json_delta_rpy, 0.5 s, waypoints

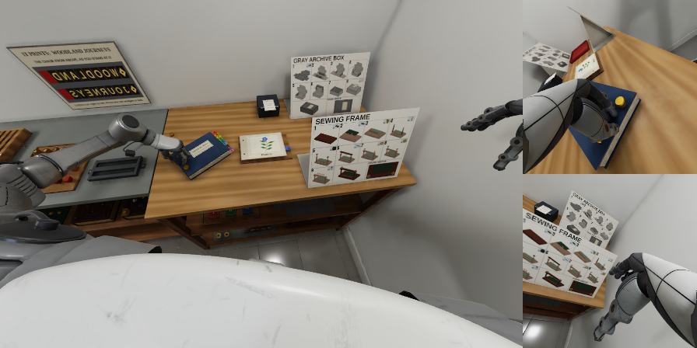R 487 -464 1254, 0 0 -100, 100 0 0, 104, tips 9 -10 133, 25 112 135, 7 113 135, -11 113 131. L 527 448 933, -2 0 -100, -34 94 1, 13, tips 16 -36 134, 26 -65 135, 6 -65 135, -11 -44 71. Base. Head 9 57. Camera 122 12 1565, 53 9 -84, 16 -99 0

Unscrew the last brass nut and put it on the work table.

{"right": {"position": {"x": 1.0, "y": -0.8, "z": -0.8}}, "left": {"position": {"x": 0.8, "y": -0.7, "z": 9.2}, "rotation": {"roll": 0.1, "pitch": -0.7, "yaw": 15.1}, "thumb": {"thumb_x": -0.1, "thumb_y": 0.1, "thumb_z": -0.4}, "index": {"index_x": 0.0, "index_y": -0.2, "index_z": 0.1}, "middle": {"middle_x": 0.0, "middle_y": -0.2, "middle_z": 0.0}, "ring": {"ring_x": 0.0, "ring_y": -0.1, "ring_z": -0.2}}, "base": {"forward": 0.1, "left": 0.1, "turn_left": 0.0}}
